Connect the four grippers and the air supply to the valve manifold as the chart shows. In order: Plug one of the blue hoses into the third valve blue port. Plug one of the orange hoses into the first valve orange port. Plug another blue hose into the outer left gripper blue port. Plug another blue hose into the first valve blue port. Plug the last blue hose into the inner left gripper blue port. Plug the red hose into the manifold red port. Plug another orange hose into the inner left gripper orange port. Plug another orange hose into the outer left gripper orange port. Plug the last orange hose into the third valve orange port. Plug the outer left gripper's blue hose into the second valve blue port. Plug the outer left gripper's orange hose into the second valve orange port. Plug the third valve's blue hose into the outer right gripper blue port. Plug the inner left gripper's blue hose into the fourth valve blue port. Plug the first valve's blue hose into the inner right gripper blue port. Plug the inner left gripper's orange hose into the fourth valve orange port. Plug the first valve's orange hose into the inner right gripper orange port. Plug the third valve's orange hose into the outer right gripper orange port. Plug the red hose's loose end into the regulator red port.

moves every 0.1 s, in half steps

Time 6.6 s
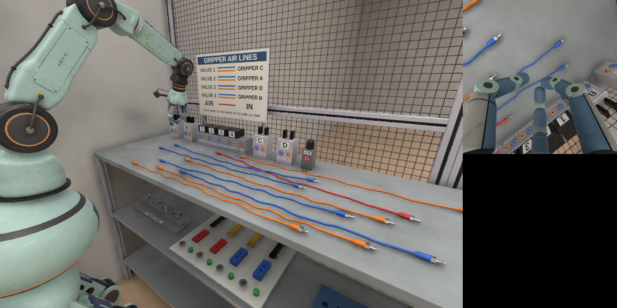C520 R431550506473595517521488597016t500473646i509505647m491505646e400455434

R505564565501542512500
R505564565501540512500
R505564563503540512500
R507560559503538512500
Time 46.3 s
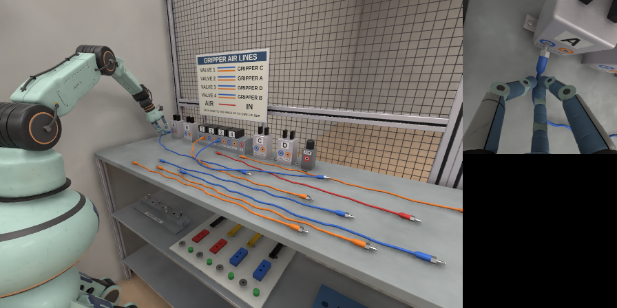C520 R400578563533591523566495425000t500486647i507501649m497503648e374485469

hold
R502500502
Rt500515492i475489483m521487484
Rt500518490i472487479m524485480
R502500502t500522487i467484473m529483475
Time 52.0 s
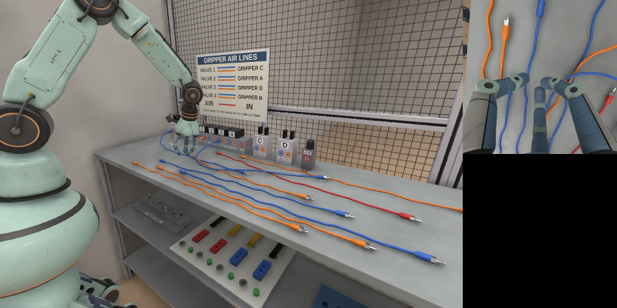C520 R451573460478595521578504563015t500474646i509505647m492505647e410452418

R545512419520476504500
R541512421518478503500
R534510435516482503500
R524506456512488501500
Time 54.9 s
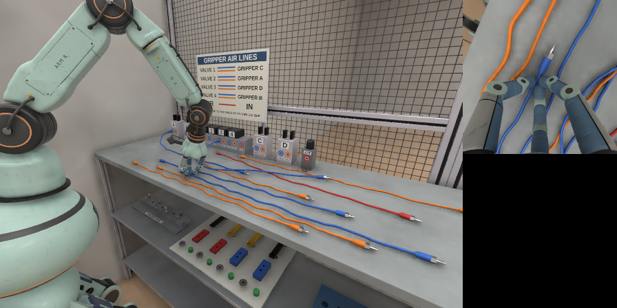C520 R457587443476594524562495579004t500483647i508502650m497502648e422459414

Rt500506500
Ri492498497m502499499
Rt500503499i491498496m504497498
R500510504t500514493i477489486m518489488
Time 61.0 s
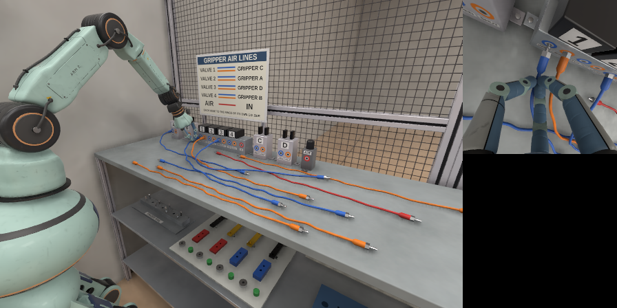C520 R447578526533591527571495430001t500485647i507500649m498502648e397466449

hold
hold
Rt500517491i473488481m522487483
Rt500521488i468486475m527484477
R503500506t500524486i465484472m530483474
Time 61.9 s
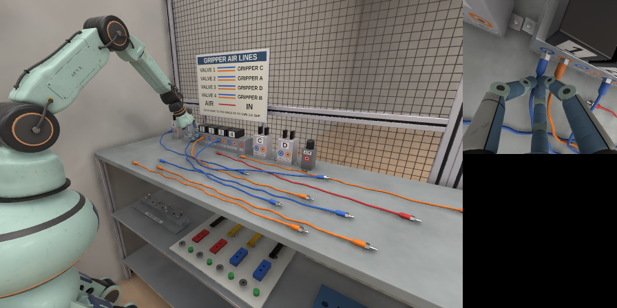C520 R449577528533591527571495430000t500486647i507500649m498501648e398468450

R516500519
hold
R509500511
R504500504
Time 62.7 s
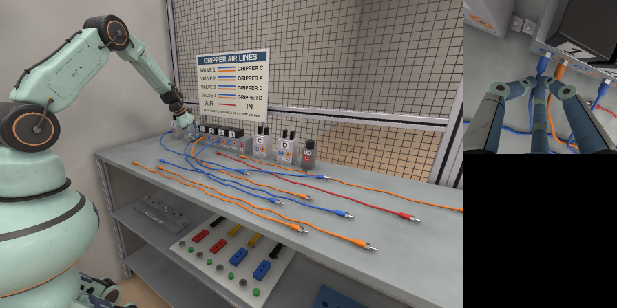C520 R449577528533590527571495430000t500486647i507500649m498501648e398467450

Rt500526484i463483468m532482470
Rt500527483i462482466m533481468
Rt500528482i461482464m534480466
Rt500511493i475490481m520488483
Rt500487500i505507501m493504501
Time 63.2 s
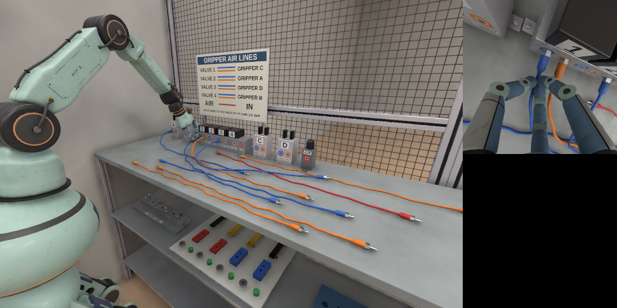C520 R449577528533590527571496429001t500485647i508500649m498501647e398467450

hold
Ri502506499m493504500
Rt500496500i499502498m497502499
hold
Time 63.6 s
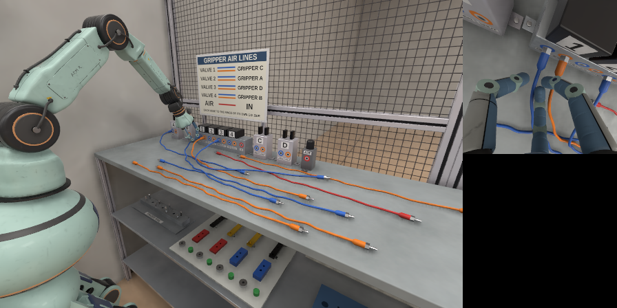C520 R448578527533590527571495429015t500473647i509505648m492505647e398467449

hold
hold
Ri500500499
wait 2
R497476494
R491454485498498500500
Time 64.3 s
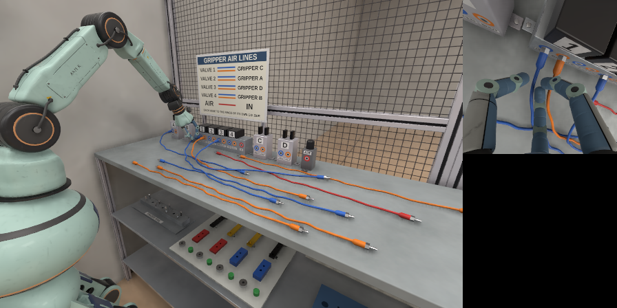C520 R448576527533590527571495429015t500473647i509505646m492505646e397465448

R486448473494486501500
R483454462490474501500
R486474457486466501500
R490494457484460501500
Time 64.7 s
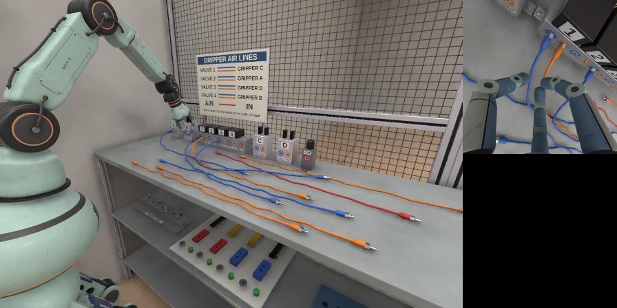C520 R444566518527593526584490446015t500473647i509505646m492505646e395457441

R491504459484456503500
R490506457484456503500
R490506455486456503500
R490506457488454505500
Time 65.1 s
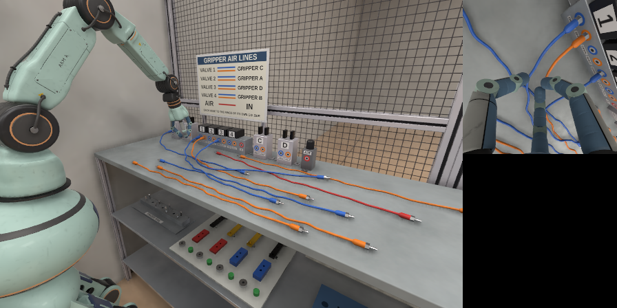C520 R442568508517596523597488479015t500473647i509505646m492505646e395454436

R490506457489454507500
R490506457491454507500
R490508453493454507500
R490508453497454508500
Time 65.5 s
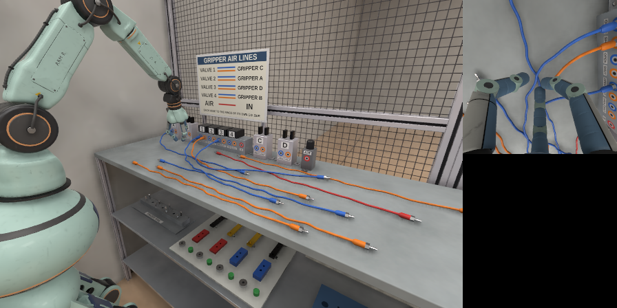C520 R439569498504598521599492514015t500473647i509505646m492505646e397452432

R490510453501454508500
R490512453505454508500
R490512451509454509500
R490512449509454511500
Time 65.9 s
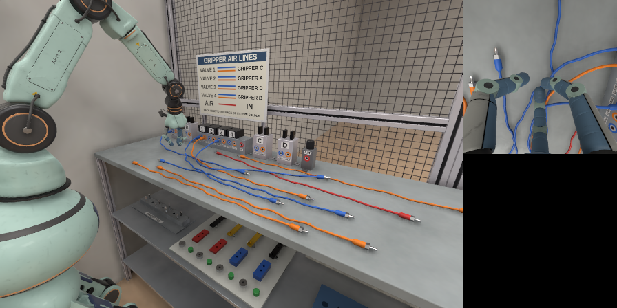C520 R436572488490596525588497546015t500473647i509505646m492505646e399451427

R488514451511456511500
R488516451513456509500
R490514451513458509500
R492512455513460509500
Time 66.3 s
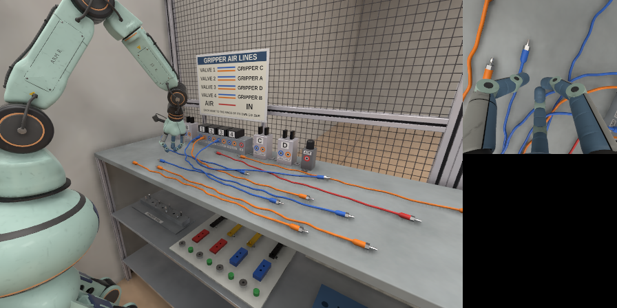C520 R433575477475592529570496572015t500473647i509505646m492505646e404451424

R493512465511468507500
R494510475508478505500
R497506486504488502500
hold
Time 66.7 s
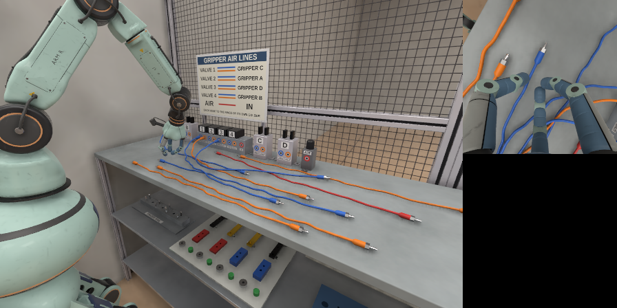C520 R432576472468590530559494581015t500473647i509505646m492505646e407452422

R500500500
hold
R498502502498500500500
R491518507494500496500
R483534513493500489500
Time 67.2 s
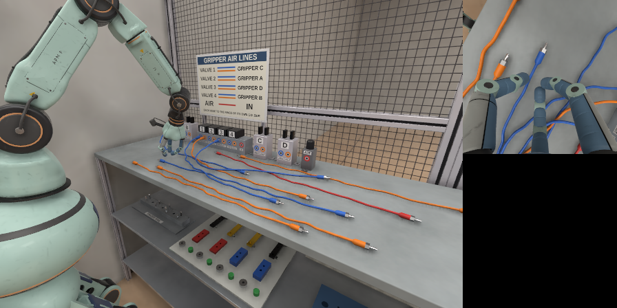C520 R431577473468590529559495581015t500473647i509505646m492505646e407453424

R481542512493498487500
R485542509495498492500
R494536505496500496500
R498528502
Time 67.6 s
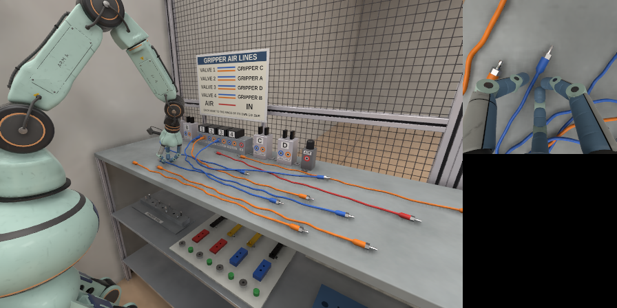C520 R428587475474594524557495582015t500473647i509505646m492505646e407456429

R500514500
R500510500m498500501
Rm497500502
Rt500498502m495500503
Rt500500501i498499500m500499501
Rt500503501i496498500m503498501
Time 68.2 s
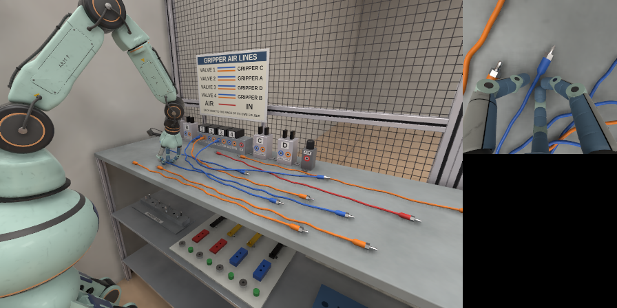C520 R428588475474594523558495581013t500475646i509505646m494505646e408456429

hold
Rt500504501i495497500
Rt500504500m501498500
Rt500505500
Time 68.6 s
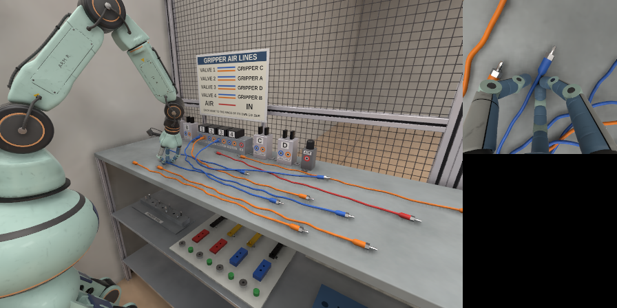C520 R428587475474594523558496582009t500478646i508503649m496503647e408456429

Rt500505500
hold
Rt500504501
Rt500504501i492498498m504497500
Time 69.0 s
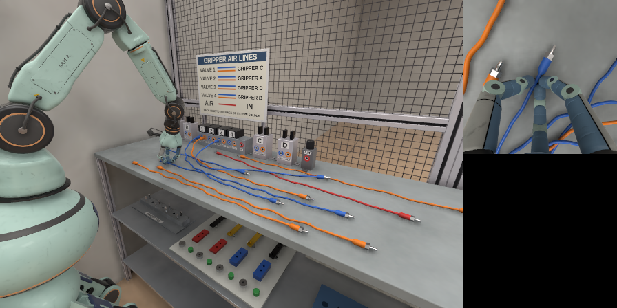C520 R428588475474594523558495582005t500482646i508503649m496503647e408456429

Rt500504501
Rt500505500
Rt500506499i492498497
R500508504t500507499
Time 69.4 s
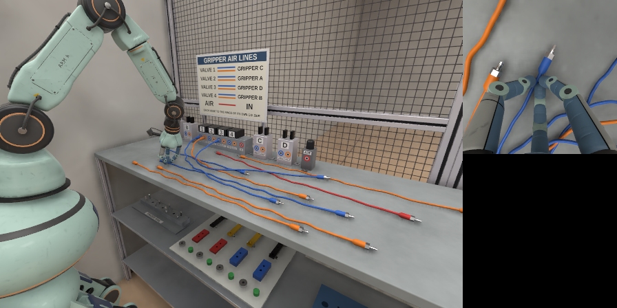C520 R428587475474594523558495582003t500484648i508502650m497502648e408456429

R500504504t500504498i489496495m505497497
R500496504t500515492i476488484m519489486
R500488504t500525485i465482471m530482474
R500476500t500525485i465482470m531482472
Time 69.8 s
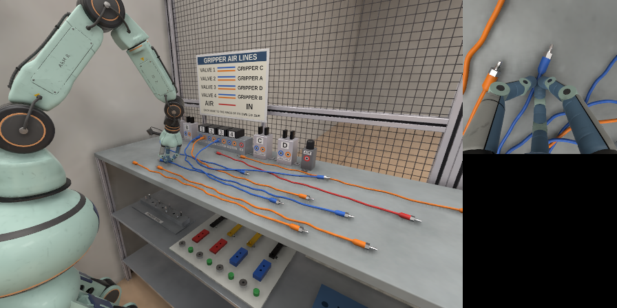C520 R428587475475594524558495582001t500486647i507501649m497502648e407455428

R500466498t500519490i472487479m524486481
R500464500t500514492i477489484m520489486
R500466500
R500476500t500515493
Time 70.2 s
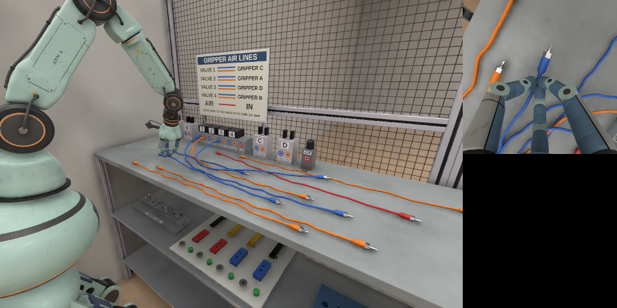C520 R428580475475594524558495582000t500486647i507501649m497502648e403451425

hold
hold
hold
hold
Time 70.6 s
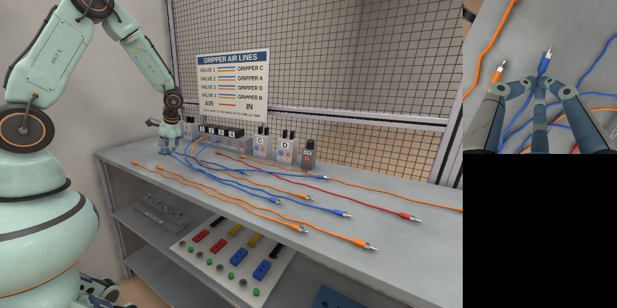C520 R428577475475594524558495582000t500486647i507501649m497502648e403451424

R497490516498510498500
R491478533495522494500
R486470547493530491500
R483466555493536491500
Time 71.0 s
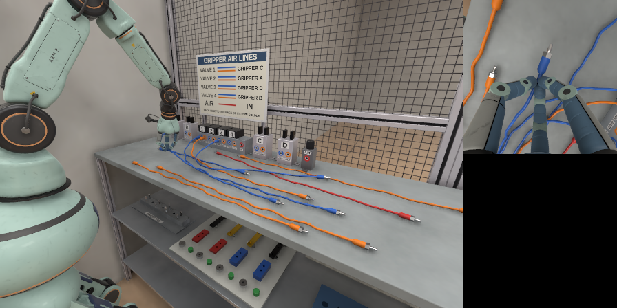C520 R427573481482595524568495573000t500486647i507501649m497502648e398449424

R485466559493540491500
R483468561493540491500
R485472561495540492500
R485476559497542494500
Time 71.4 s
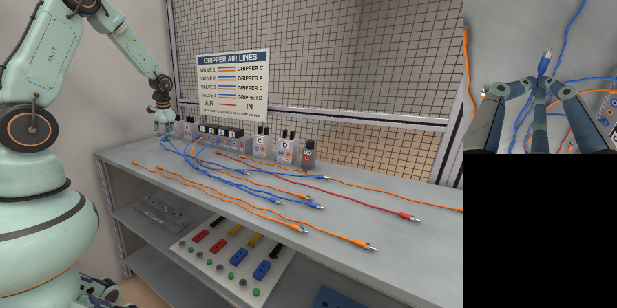C520 R424566495495597522586493550000t500486647i507501649m497502648e391447426

R483484557499544494500
R483490555500544494500
R485494555502542494500
R485498555504542494500
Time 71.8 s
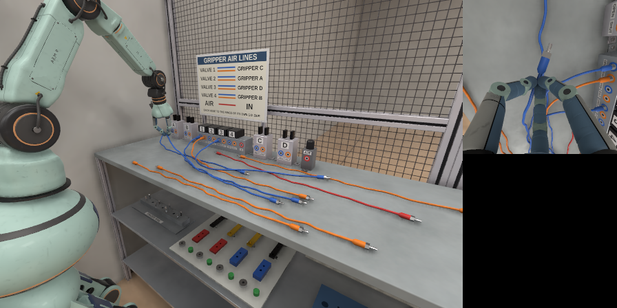C520 R421564507507598521597489520000t500486647i507501649m497502648e388449432

R486504553508542495500
R486506553510542497500
R485508555510542499500t500516491i475488482m521487484
R485510555510540497500t500514492i476489484m520488486
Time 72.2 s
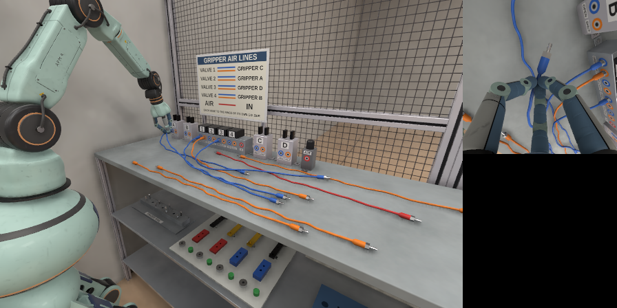C520 R418565519516596523598486488000t500486647i507501649m497502648e386453438

R485512555512540497500
R485514555516540499500t500516491i475488482m521487484
R490518553516540499500t500515493i476489484m519489486
R496522550516540499500t500517491i473488481m523487483
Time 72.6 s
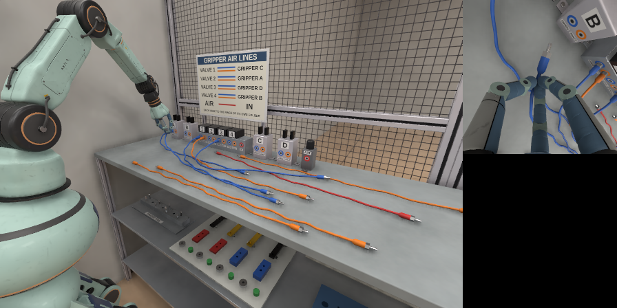C520 R416568531525593526590488457000t500486647i507501649m497502648e384458446

R504526545516540499500t500520489i470486477m526485479
R511528539516536499500t500523486i467484473m528484475
R512526529512528501500t500525485i464483470m531482472
R510522519508522501500t500527482i462482465m533481468
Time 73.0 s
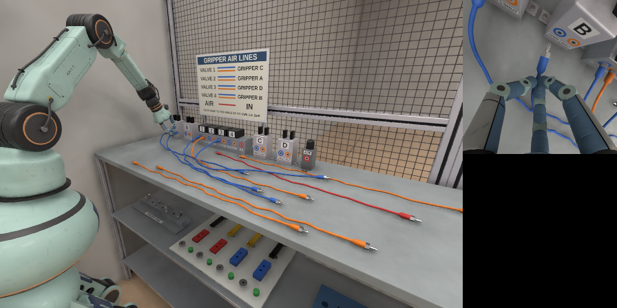C520 R418574540532590528575494434000t500486647i507500649m498501648e383465454

R507512511506512500500t500526484i463482467m532482470
Rt500520488i469486476m526485478
Rt500514493i476490485m519489487
hold
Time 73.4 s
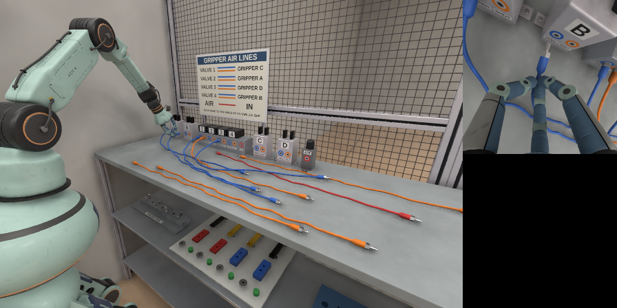C520 R419575542534590529572496430000t500486647i507500649m498501648e383467455

Ri476490484
R504500500m519489486
R510502505498502500500
R513504507498504500500
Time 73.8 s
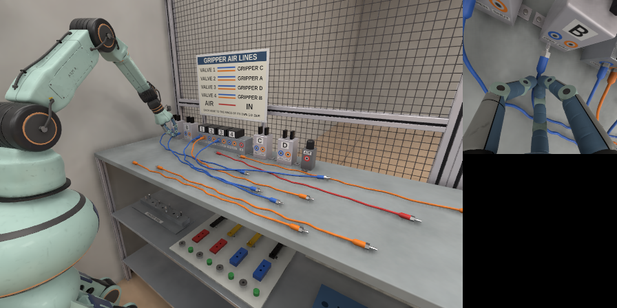C520 R419575542534590529572496430000t500486647i507500650m497501648e384468456

R513506507
R512502505500502502500
R506500502
hold
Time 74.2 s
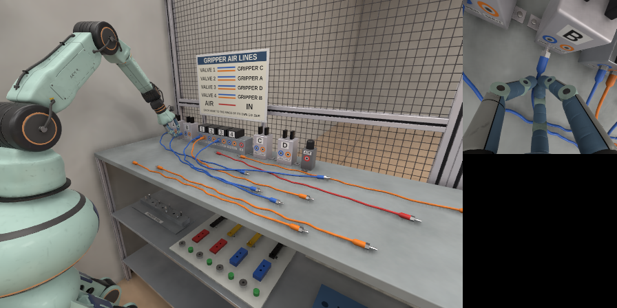C520 R422576543533590527570496429000t500486647i507500650m497501648e385469457

hold
R502504502
R505508506
R505508506
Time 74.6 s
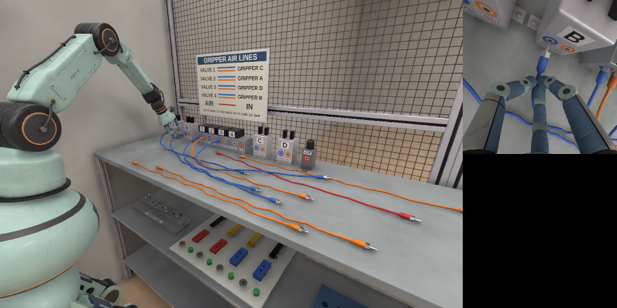C520 R423577544533590527570495429000t500486647i507500650m497501648e385470457

R506504504
R504504502
R504504502
R504502504
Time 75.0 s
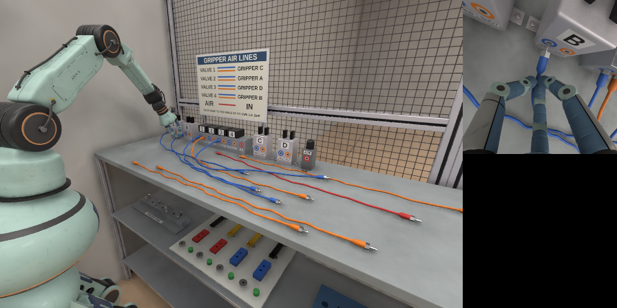C520 R424578544534590527570495429000t500486647i507500650m497501648e386471458

R503498506
hold
hold
R502500502
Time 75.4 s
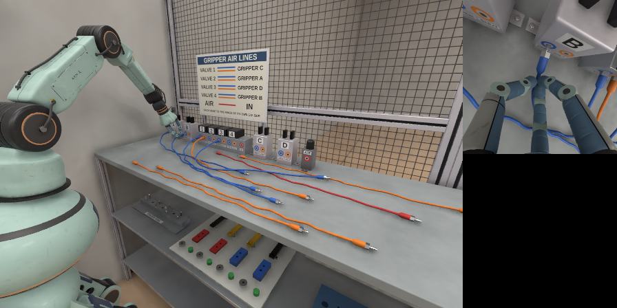C520 R424578545533590527570495429000t500486647i507500650m497501648e386472458

hold
Rt500516491i474489482m521488484
Rt500519490i471487479m524486481
R502500504t500522487i467485474m528484476
R505500508t500525485i464484470m530483472
R511500513t500527483i462482466m533481468
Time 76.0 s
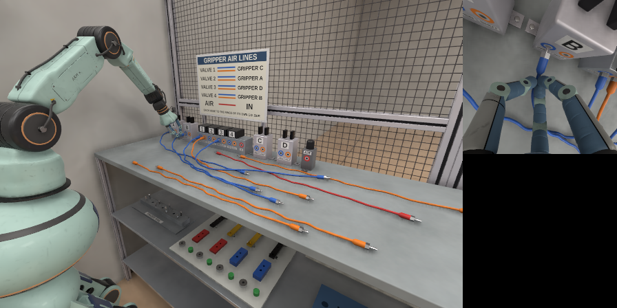C520 R424578546533590527570495429000t500486647i507500649m498501648e386472459

R513500517t500528482i461481463m534480466
R512500519
R514500519
R515500517
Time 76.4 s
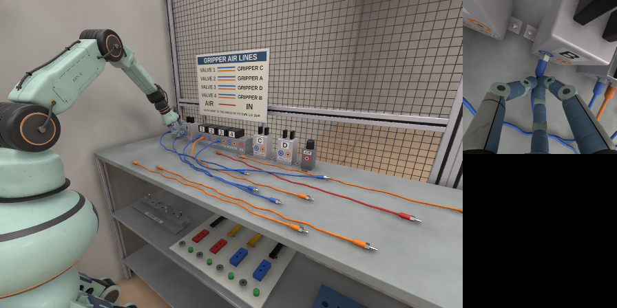C520 R426578548533590527570495429000t500487647i507500649m498501648e387475460

hold
R503500506
R498502500
R496502496
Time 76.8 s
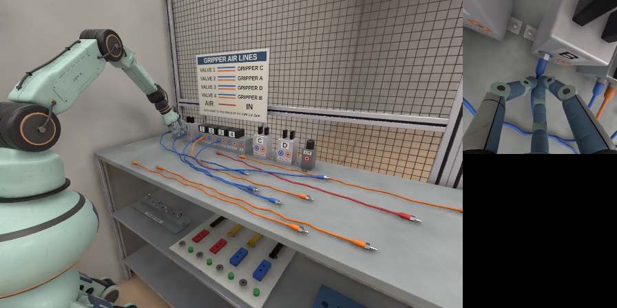C520 R426578548533590527570495429000t500487647i507500649m498501648e387474460

R493502489
R493502491
R497502494t500526484i463483468m532482470
Rt500528482i461482464m534481467
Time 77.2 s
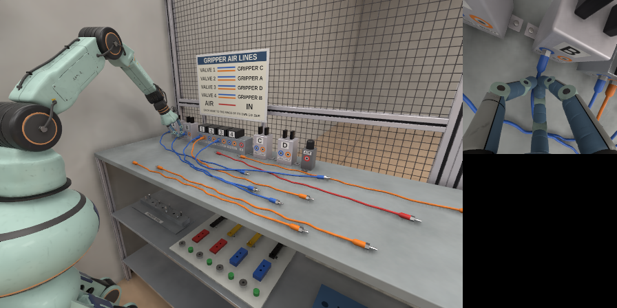C520 R425578547534590528570496429000t500487647i507500649m498501648e386473459

Rm534481466
Rt500521487i466484471m529483473
Rt500488500i500504499m495503500
Ri505507501m493504501
Rt500489500i504507500m493505501
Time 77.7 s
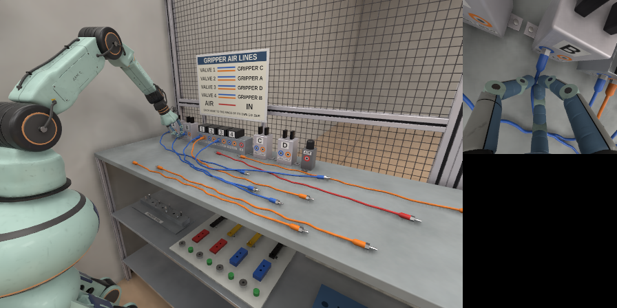C520 R425578546534590527570496429008t500479647i509502649m495502647e386473459

Ri501504499m496502500
Ri498500497m498501499
hold
hold
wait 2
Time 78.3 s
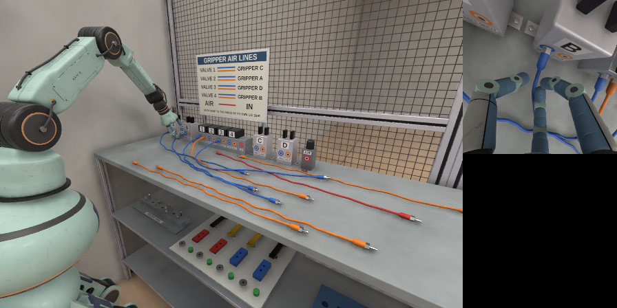C520 R425578546534590527570496429014t500473647i508505646m492505646e386473459

R495474494
R493450485498498500500
R512446471492488499500
R536456457484476501500
